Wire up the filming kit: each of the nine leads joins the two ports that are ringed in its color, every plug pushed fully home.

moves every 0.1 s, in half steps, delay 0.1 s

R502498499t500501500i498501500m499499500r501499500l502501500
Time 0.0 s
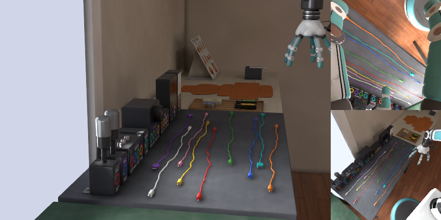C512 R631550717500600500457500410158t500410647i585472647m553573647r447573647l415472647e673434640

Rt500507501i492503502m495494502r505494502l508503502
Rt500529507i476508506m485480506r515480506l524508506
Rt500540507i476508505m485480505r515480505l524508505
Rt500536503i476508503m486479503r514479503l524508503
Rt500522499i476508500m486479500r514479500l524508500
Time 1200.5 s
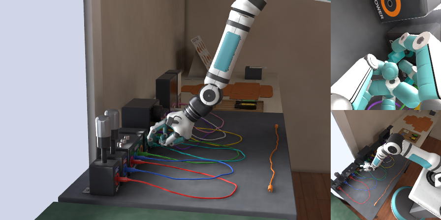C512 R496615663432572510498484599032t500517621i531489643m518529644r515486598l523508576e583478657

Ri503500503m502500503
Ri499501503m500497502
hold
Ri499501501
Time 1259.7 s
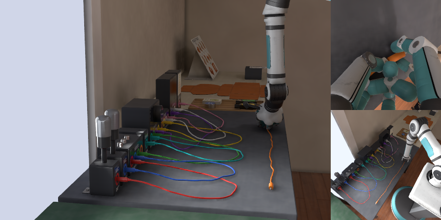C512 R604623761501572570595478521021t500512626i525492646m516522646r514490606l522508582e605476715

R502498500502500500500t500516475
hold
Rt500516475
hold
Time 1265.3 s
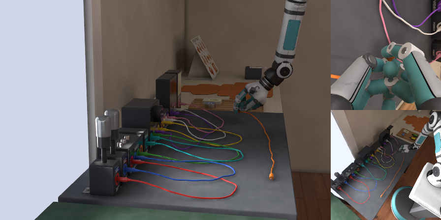C512 R574609771433573510491479597013t500513625i508490644m504512644r514490604l522508581e633467732

R439490477500462498500
R434490472500464500500
R430488464500466500500
R429490456500470500500
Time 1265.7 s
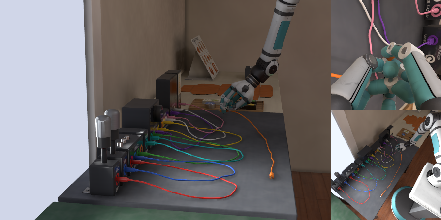C512 R558607764434574489462479590013t500513626i508490644m504512644r515490604l522508581e625470730

R429492448500478500500
R432494442500486498500
R439496436500498498500
R444498431500508500500
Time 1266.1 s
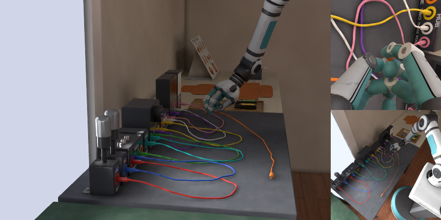C512 R545606754436575482452480585013t500513625i508490644m503512644r515489604l522508580e618471725

R448502430502516500500
R449506434502522498500
R448510441501524496500
R446510449501524496500
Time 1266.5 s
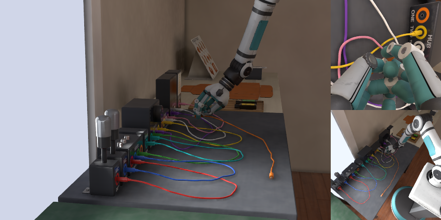C512 R531608738436576492465480591013t500513625i508490644m504512644r515490604l522508580e607469713

R446512459499524496500
R445514468499526494500
R446514474501526494500
R447514477501524494500
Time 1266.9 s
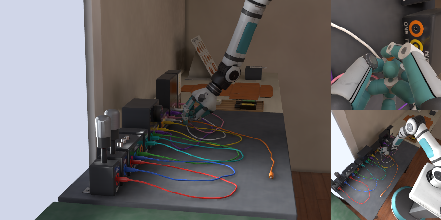C512 R519611731439579504482481597013t500513625i508490644m503512644r515489604l522508580e598471703

R454512482499520494500
R463508487499516496500
R480504494
hold
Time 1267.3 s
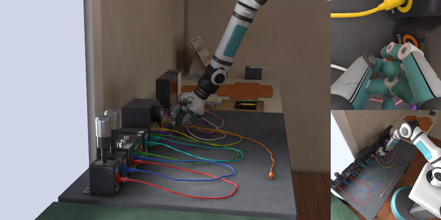C512 R511614728442581510492482598013t500514625i508490644m504512644r515489604l522508580e594475698

R502496500500502500500
R502496500
hold
hold
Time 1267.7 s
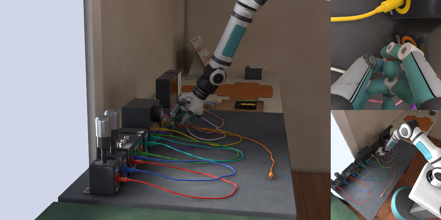C512 R511614728443581511493482598014t500514625i508490644m503512644r515489603l522508580e594475698

hold
hold
hold
R492498501501504506500
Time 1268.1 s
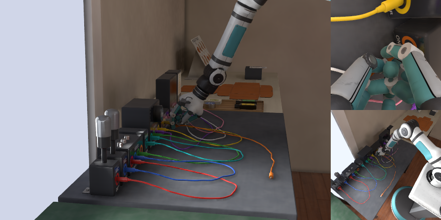C512 R511614728443581511493482598014t500514625i508490644m503512644r515489603l522508580e594475698

R486498503503510507500
R490498502503508506500
hold
hold
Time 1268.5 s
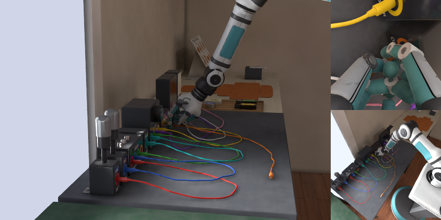C512 R509613729440579515499480598014t500514625i507490644m503512644r515489603l522508580e593476697

hold
hold
hold
hold
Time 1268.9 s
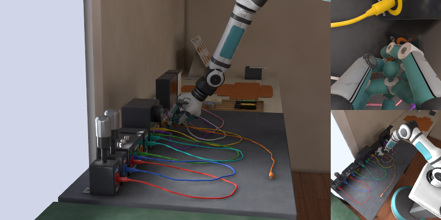C512 R509613729440579515499480598014t500514625i507490644m503512644r515489603l522508580e593476697

hold
hold
R496498501503508504500
R490496502503514506500
R488498500
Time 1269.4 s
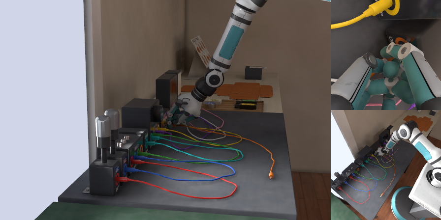C512 R508613729439577519504479598014t500514625i507490644m503512644r515489603l522508580e592476696

R488496500500504502500
R492498501
R494498501
R494498501
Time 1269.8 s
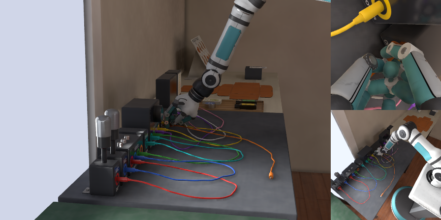C512 R505613730439577520506479598014t500514625i507490644m503512644r515489603l522508580e591478695

R494496501
hold
R498498500
hold
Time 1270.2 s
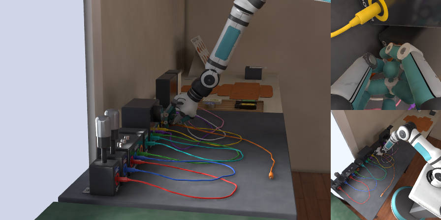C512 R504613730439577520506479598014t500514624i506490643m502512644r515489603l522508580e591478695

hold
R508498500
R516498499
R524500496
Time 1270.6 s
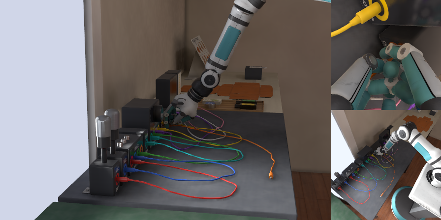C512 R505613730439577520506479598014t500514624i506490643m502512644r515489603l522508580e591478695

R524498496
R526496495
R524496496
R518500497
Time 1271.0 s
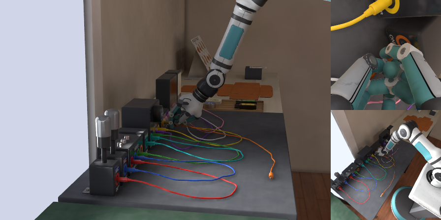C512 R510613729439577520506479598014t500514624i506490643m502512644r515489603l522508579e592475695

hold
R502498500
hold
R500498500
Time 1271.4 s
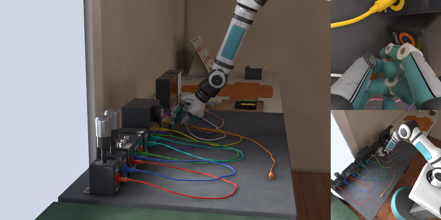C512 R511613728439577520506479598014t500514624i506490643m503512644r515489603l522508579e593475696

R489498504
R481496506502500500500
R484496503
hold
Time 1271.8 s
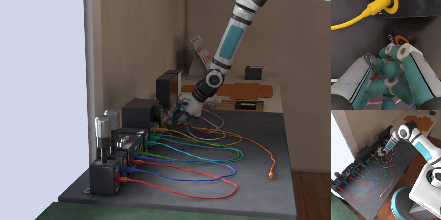C512 R508613729439577521506478597014t500514624i506490643m503512644r515489602l522508579e592476695

hold
hold
hold
R498498500500506502500
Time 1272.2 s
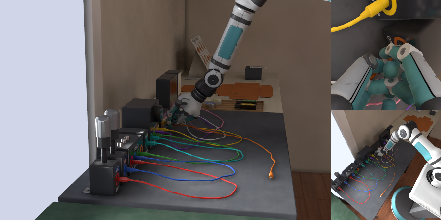C512 R508613729439577521506478597014t500514624i506490643m503512644r515489602l522508579e592476695

R494500499501510504500
R492500500
R490498502
R490496502
